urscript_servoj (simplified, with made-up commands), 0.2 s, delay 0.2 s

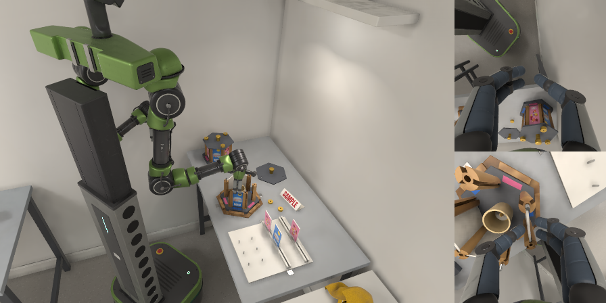R joints 37 -16 118 30 -86 120, 340 -368 996, -10 -4 -99, -90 -42 11, 16, tips 0 -17 145, 12 16 146, -12 16 147. L joints -12 -24 134 -30 -84 -132, 348 220 1067, 0 0 -100, 77 64 0, 14, tips 0 15 143, 12 -16 145, -12 -16 145. Torso joints 822. Base. Camera -539 -930 2020, 65 47 -60, 59 -81 1
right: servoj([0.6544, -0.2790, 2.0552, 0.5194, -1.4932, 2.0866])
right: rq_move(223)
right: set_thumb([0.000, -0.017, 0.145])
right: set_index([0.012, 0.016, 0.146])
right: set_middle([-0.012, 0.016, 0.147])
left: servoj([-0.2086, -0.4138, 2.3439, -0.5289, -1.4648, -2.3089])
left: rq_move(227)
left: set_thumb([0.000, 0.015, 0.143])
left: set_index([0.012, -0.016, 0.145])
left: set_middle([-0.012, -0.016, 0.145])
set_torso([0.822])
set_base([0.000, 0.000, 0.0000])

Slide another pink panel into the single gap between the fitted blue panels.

right: servoj([0.6544, -0.2484, 2.2050, 0.5191, -1.6506, 2.1761])
right: rq_move(222)
left: servoj([-0.2621, -0.3498, 2.2976, -0.6769, -1.6945, -2.0172])
left: rq_move(215)
left: set_thumb([0.000, 0.019, 0.146])
left: set_index([0.012, -0.018, 0.147])
left: set_middle([-0.012, -0.018, 0.147])
set_base([0.000, 0.000, 0.0001])
